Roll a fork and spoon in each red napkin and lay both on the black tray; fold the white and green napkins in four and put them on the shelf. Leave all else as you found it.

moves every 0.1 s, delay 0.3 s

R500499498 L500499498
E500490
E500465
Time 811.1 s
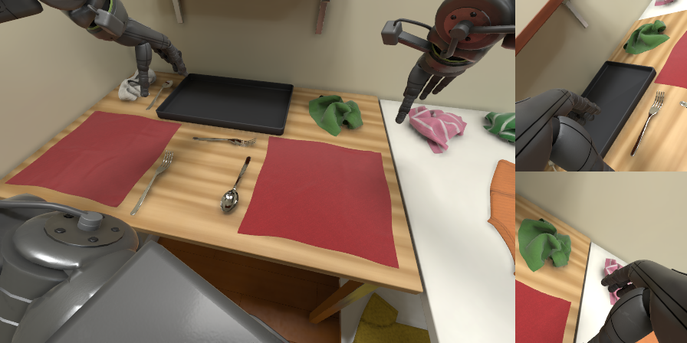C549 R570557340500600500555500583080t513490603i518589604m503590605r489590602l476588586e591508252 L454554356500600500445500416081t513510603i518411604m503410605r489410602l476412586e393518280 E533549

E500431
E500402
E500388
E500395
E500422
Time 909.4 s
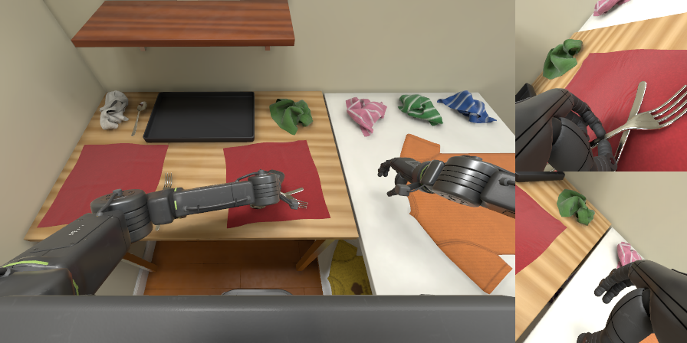C557 R586625322500600500500500600045t513510605i520568605m505568605r492534555l482533550e630553243 L515657331501600499474500403000t515471590i516455592m506463555r491465548l482465544e435604289 E500557

L498501491500483500500e520440553
L494502495500485501500e523439548
L492501498499489501500e520455530
L494499498499494501500e513475515
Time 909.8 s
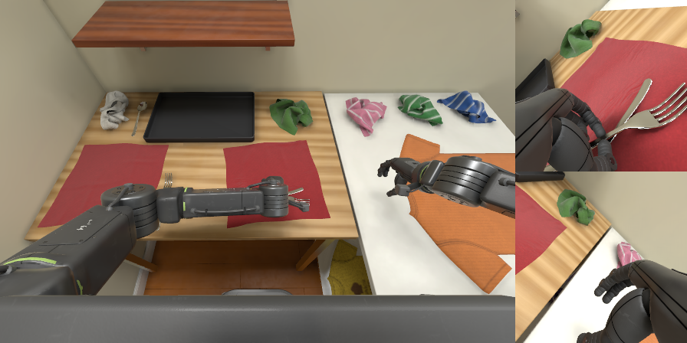C557 R586625322500600500500500600045t513510605i520568605m505568605r492534555l482533550e630553244 L516657327502600500497500400000t515471590i516455592m506463555r491465548l482465544e440596298 E500557

hold
L498499498
hold
hold
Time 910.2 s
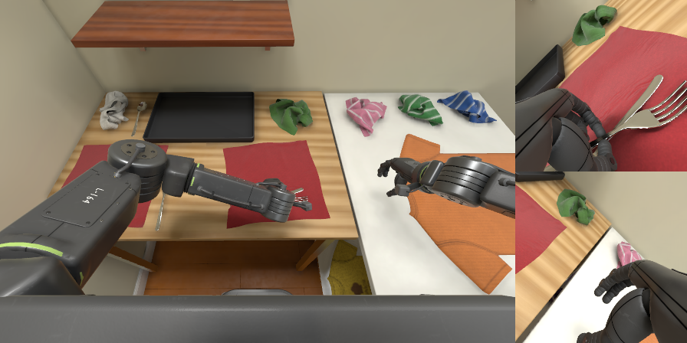C557 R585626321500600500500500600045t513510605i520568605m505568605r492534555l482533550e629553243 L514658327501600500507500400000t515471590i516455592m506463555r491465548l482465544e444585305 E500557

hold
L499500500500498497500
L498501501501496494500
L497502501501494492500
L497502501501495493500
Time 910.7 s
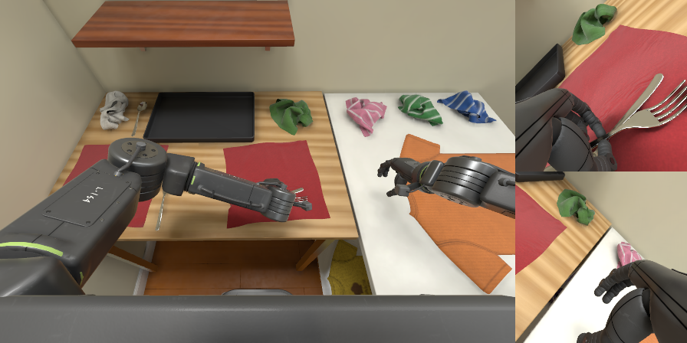C557 R586626322500600500500500600045t513510605i520568605m505568605r492534555l482533550e630553243 L514658327500600500507500400000t515471590i516455592m506463555r491465548l482465544e445585305 E500557

L498501500501496495500
Lt501497499i500503499
Lt500499500i500501500
Lt500501500i500499500
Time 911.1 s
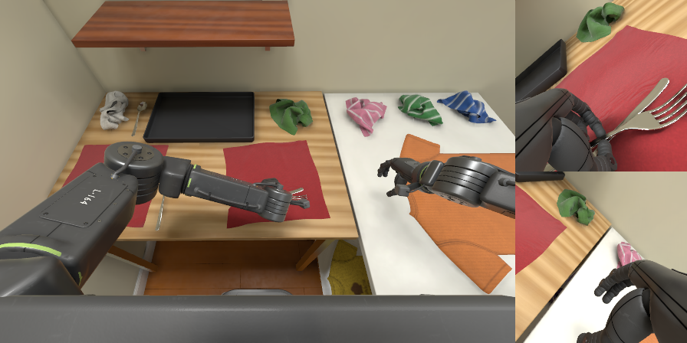C557 R586625322500600500500500600045t513510605i520568605m505568605r492534555l482533550e630553243 L513659327508600501513500401000t515471590i516455592m506463555r491465548l482465544e442586304 E500557

Lt500501500
Lt500502499i500498499
Lt500503499i500498499
Lt500503500i500496500m500500501r500500501l500500501
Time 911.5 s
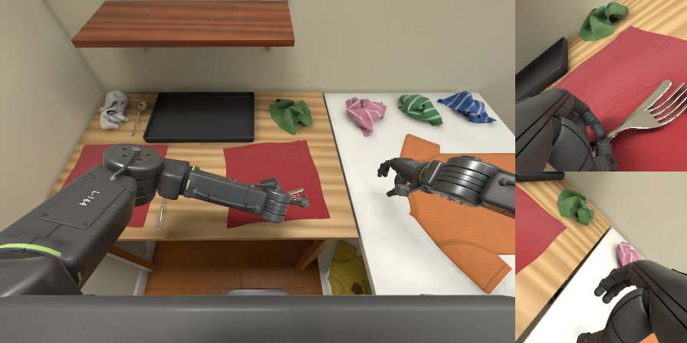C557 R586626322500600500500500600045t513510605i520568605m505568605r492534555l482533550e630553243 L513659327510599502515500401002t515472590i516454592m506463555r491465548l482465544e442587304 E500557

Lt500500501i499496500m500501504r500500503l500500502
Lt500501501i499495500m500501506l500502504
Lt500502500i499495500r500500502
Lm500500504r500500502l500501502
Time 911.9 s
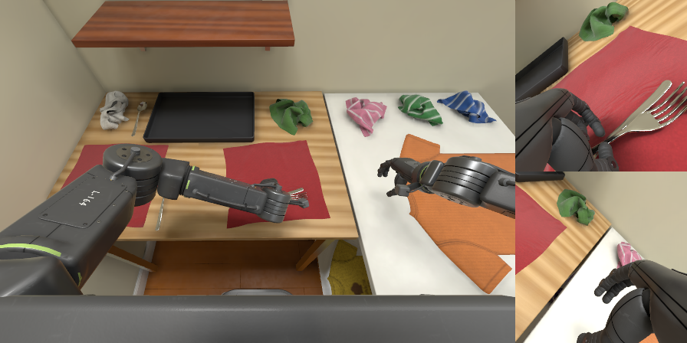C557 R586625322500600500500500600045t513510605i520568605m505568605r492534555l482533550e630553243 L513659327510599502515500401006t515475590i516451591m506463555r491465549l482465544e442587304 E500557

Ll501500501
Lt499503500i499497500r500500502l501500501
Lt499504501i499496500l501500502
Lr500500502
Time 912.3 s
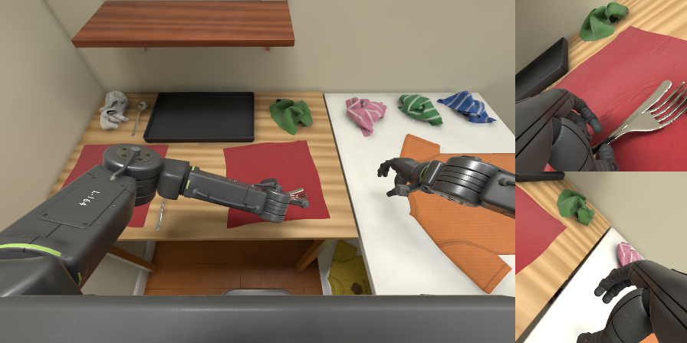C557 R586625322500600500500500600045t513510605i520568605m505568605r492534555l482533550e630553243 L513659327510599502515500401010t515476590i515445592m506464562r491465552l481467548e442587304 E500557

hold
Lt500502500i500498500
Lt500503500i500498500r500501501
Li500498500
hold
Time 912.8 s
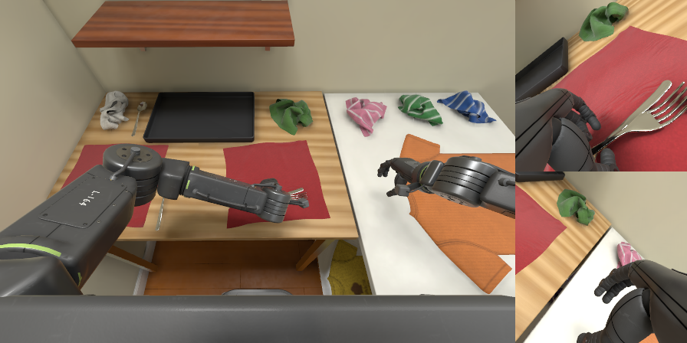C557 R586625322500600500500500600045t513510605i520568605m505568605r492534555l482533550e630553243 L513659327510599502515500401016t514480591i514441592m506464562r491465554l482467550e442587304 E500557

Lt500502500i500498500
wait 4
L499494499
L499489499
L499482499e498489506
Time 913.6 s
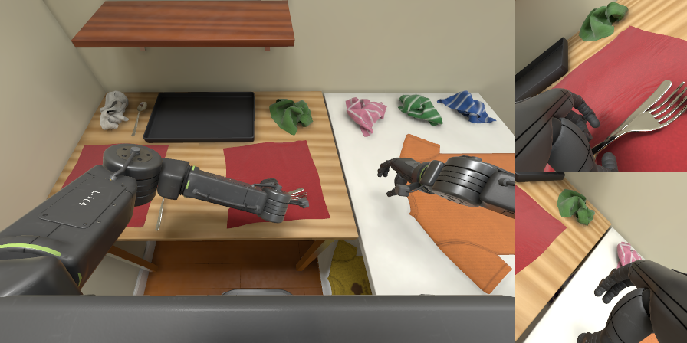C557 R586625322500600500500500600045t513510605i520568605m505568605r492534555l482533550e630553243 L513659327510599502515500401021t514484591i514437592m506464562r491466555l482467550e442587304 E500557

L499478499e500480510
L499475498e503472514
L499474499e505467515
L499477498e505468513
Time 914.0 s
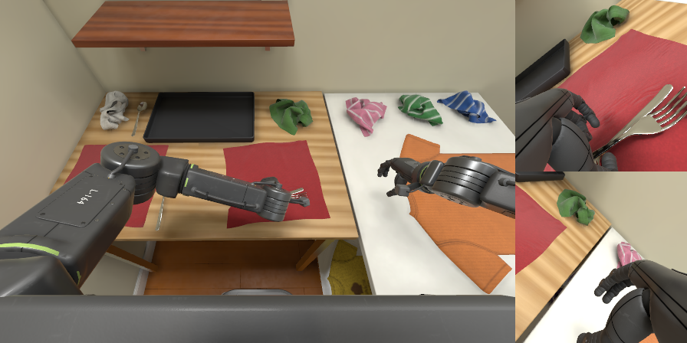C557 R586625322500600500500500600045t513510605i520568605m505568605r492534555l482533550e630553243 L514655327510599502514500401021t514484591i514437592m506464562r491466555l482467550e441583306 E500557

R498499499 L498479498e504471510
R491502498500499500500 L492482496500501500500e498473508
R481507498500498500500 L483485494500503499500e489474506
R466513498500497500500 L470487490500505499500
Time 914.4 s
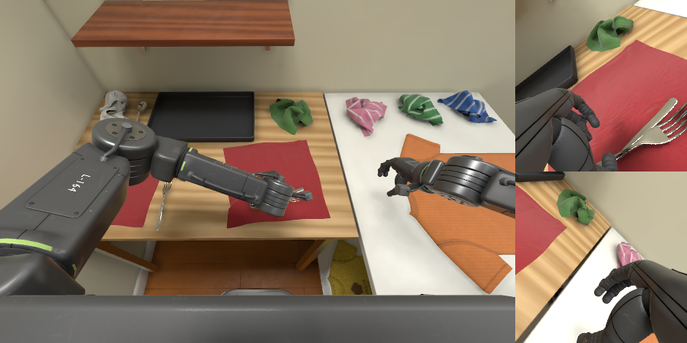C557 R586625322500600500500500600045t513510605i520568605m505568605r492534555l482533550e630552243 L513646327510599502515500401021t514484591i514437592m506464562r491466555l482467550e443572310 E500557

R453517498500496500500 L458489488500506498500
R445521497500495500500 L450490485500507498500
R442522496500494500500 L448491485500508498500
R449520496500495500500 L455493485499507498500
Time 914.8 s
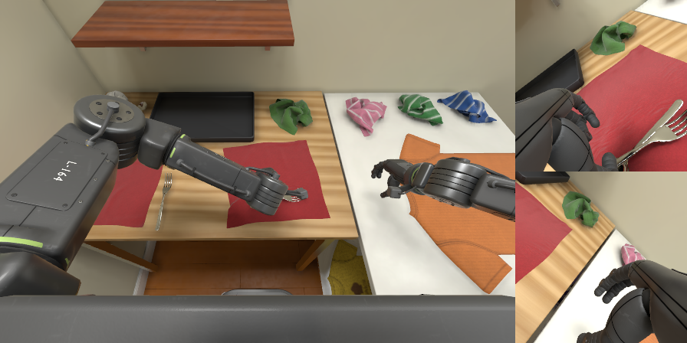C557 R580628321500600500498500600045t513510605i520568605m505568605r492534555l482533550e629555247 L509642326511599502512501401021t514484591i514437592m506464562r491466555l482467550e438566312 E500557

R459515497500496500500 L464494488499506499500
R475509498 L478497492e477492491
Le489495496
L497499499
